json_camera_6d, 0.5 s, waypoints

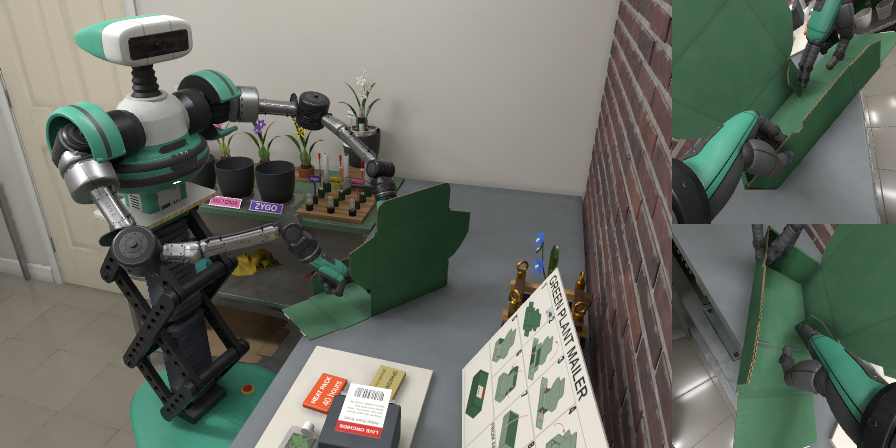R -16 180 1355, -8 90 44, 99 2 14, 55, tips 33 78 95, 27 143 97, 5 153 102, -9 33 67, -21 33 63. L 138 72 1489, 4 91 42, -22 -40 89, 0, tips 17 -41 123, 21 -54 126, 4 -49 124, -12 -45 121, -28 -49 109. Base. Camera 1650, -4 -89 -45
{"right": {"position": [-0.016, 0.180, 1.355], "rotation": [-0.115, -0.444, 0.889, 0.990, 0.018, 0.137], "gripper": 0.055, "thumb": [0.033, 0.078, 0.095], "index": [0.027, 0.143, 0.097], "middle": [0.005, 0.153, 0.102], "ring": [-0.009, 0.033, 0.067], "little": [-0.021, 0.033, 0.063]}, "left": {"position": [0.138, 0.072, 1.489], "rotation": [-0.975, 0.129, -0.181, -0.219, -0.399, 0.891], "gripper": 0.000, "thumb": [0.017, -0.041, 0.123], "index": [0.021, -0.054, 0.126], "middle": [0.004, -0.049, 0.124], "ring": [-0.012, -0.045, 0.121], "little": [-0.028, -0.049, 0.109]}, "base": [0.000, 0.000, 0.000]}

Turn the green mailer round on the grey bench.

{"right": {"position": [-0.017, 0.181, 1.352], "rotation": [-0.134, -0.437, 0.890, 0.988, 0.007, 0.153], "gripper": 0.054, "thumb": [0.033, 0.078, 0.095], "index": [0.027, 0.143, 0.097], "middle": [0.003, 0.153, 0.104], "ring": [-0.010, 0.033, 0.067], "little": [-0.020, 0.034, 0.062]}, "left": {"position": [0.139, 0.076, 1.493], "rotation": [-0.976, 0.127, -0.179, -0.216, -0.405, 0.889], "gripper": 0.000, "thumb": [0.015, -0.076, 0.102], "index": [0.018, -0.026, 0.111], "middle": [0.005, -0.042, 0.120], "ring": [-0.012, -0.044, 0.121], "little": [-0.028, -0.049, 0.109]}, "base": [0.000, 0.000, 0.000]}
